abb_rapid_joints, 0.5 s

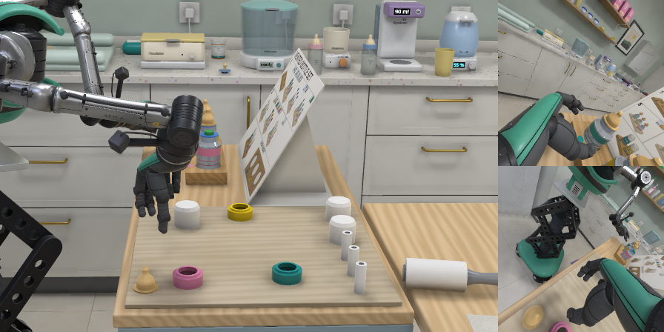R joints 86 131 -93 97 128 -96 -115, 117 -561 109, 1 0 -100, 17 99 1, 62, tips 15 8 124, 24 85 126, 6 85 125, -10 40 66, -22 39 60. L joints 109 4 -137 113 -155 92 38, 503 -5 89, 80 -48 -36, -51 -86 -1, 66, tips 15 -6 124, 24 -87 126, 6 -87 125, -10 -40 66, -22 -39 60. Torso joints 313. Base. Camera -542 -1703 642, 57 76 -32, 80 -59 2
T_ROB_R: MoveAbsJ [86.3,130.8,-93.3,97.2,127.6,-96.5,-115.1], vmax, fine, tool0;
T_ROB_R: g_MoveTo 61.8;
T_ROB_R: Set_thumb [15.2,8.4,124.3];
T_ROB_R: Set_index [24.2,85.3,125.5];
T_ROB_R: Set_middle [6.2,85.2,125.0];
T_ROB_R: Set_ring [-9.7,39.9,65.9];
T_ROB_R: Set_little [-21.6,39.3,59.7];
T_ROB_L: MoveAbsJ [108.6,3.7,-137.3,113.4,-155.5,92.0,38.4], vmax, fine, tool0;
T_ROB_L: g_MoveTo 65.9;
T_ROB_L: Set_thumb [15.1,-6.3,124.4];
T_ROB_L: Set_index [23.6,-86.9,125.6];
T_ROB_L: Set_middle [5.8,-87.5,125.1];
T_ROB_L: Set_ring [-10.0,-40.2,66.3];
T_ROB_L: Set_little [-21.7,-39.3,59.7];
Set_torso [313.0];
Set_base [0.0,0.0,0.0];

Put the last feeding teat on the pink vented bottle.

T_ROB_R: MoveAbsJ [87.0,129.0,-99.4,83.8,125.1,-98.9,-127.9], vmax, fine, tool0;
T_ROB_R: g_MoveTo 62.1;
T_ROB_R: Set_thumb [15.3,8.5,124.3];
T_ROB_R: Set_index [24.2,85.5,125.5];
T_ROB_R: Set_middle [6.1,85.7,125.0];
T_ROB_R: Set_ring [-9.8,39.9,66.0];
T_ROB_R: Set_little [-21.4,39.3,59.8];
T_ROB_L: g_MoveTo 66.4;
T_ROB_L: Set_thumb [15.2,-6.0,124.4];
T_ROB_L: Set_index [23.6,-87.1,125.6];
T_ROB_L: Set_middle [5.8,-87.7,125.1];
T_ROB_L: Set_ring [-10.1,-40.2,65.8];
T_ROB_L: Set_little [-21.4,-39.3,59.3];
Set_base [-0.1,-0.1,0.0];
